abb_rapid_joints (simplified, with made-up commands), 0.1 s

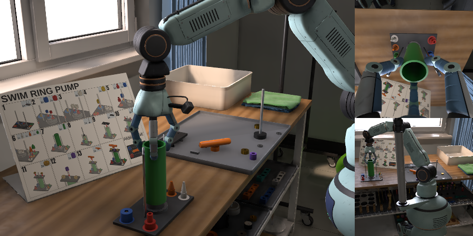R joints -33 26 78 -6 66 -16, 461 298 174, -1 1 -100, 63 77 1, 49, tips 0 -33 147, 29 17 147, -28 16 147. Torso joints 144. Base. Camera 119 1156 565, 30 -90 -32, -95 -31 0
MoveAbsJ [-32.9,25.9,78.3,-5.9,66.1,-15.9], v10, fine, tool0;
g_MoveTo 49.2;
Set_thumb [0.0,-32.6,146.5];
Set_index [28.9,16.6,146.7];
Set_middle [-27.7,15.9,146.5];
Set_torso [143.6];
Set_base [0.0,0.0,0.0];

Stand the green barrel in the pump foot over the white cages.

MoveAbsJ [-32.9,26.1,78.7,-5.9,65.5,-15.9], v30, fine, tool0;
g_MoveTo 34.3;
Set_thumb [0.0,-15.1,140.2];
Set_index [8.2,3.2,137.7];
Set_middle [-8.4,4.1,138.5];
Set_base [0.0,-0.1,0.0];
